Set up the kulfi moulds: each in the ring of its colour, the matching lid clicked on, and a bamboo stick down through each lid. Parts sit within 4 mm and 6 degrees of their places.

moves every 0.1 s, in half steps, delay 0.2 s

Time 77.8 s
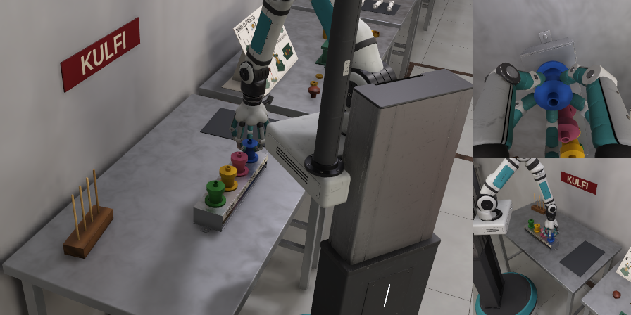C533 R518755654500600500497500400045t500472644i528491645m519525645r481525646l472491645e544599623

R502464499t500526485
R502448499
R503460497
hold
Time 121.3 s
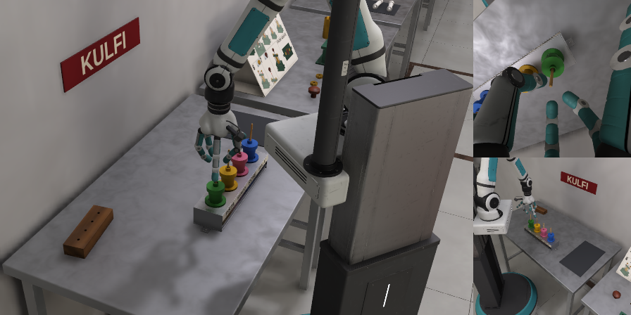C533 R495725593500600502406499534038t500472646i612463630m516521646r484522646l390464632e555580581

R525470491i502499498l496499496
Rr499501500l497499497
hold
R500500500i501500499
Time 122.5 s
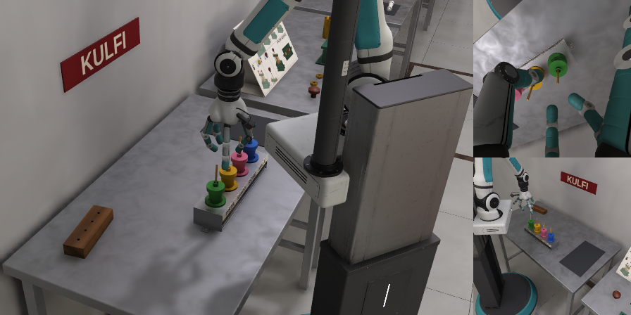C533 R499718591500600502406499534049t500468646i613463629m519527646r481526646l389464631e564578579

hold
hold
hold
hold
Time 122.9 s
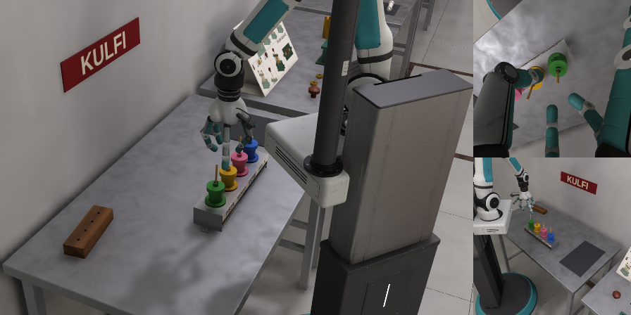C533 R499718591500600502406499534049t500468646i613463629m519527646r481526646l389464631e564578579

done
